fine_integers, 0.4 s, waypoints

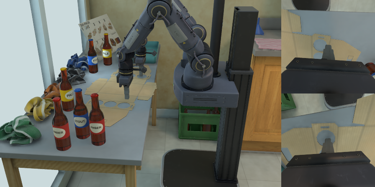R 387 -219 20, 0 0 -100, 6 100 0, 0. L 406 218 73, 0 0 -100, 5 100 0, 0. Base. Camera 177 1523 719, 11 -90 -43, -99 -12 -1
38682,-21854,2036,926,31402,-51,0,40645,21814,7338,802,31396,15,0,0,0,0

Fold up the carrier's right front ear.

38705,-21902,2094,920,31407,-49,1,42429,18598,2138,957,31394,13,25,21,22,10
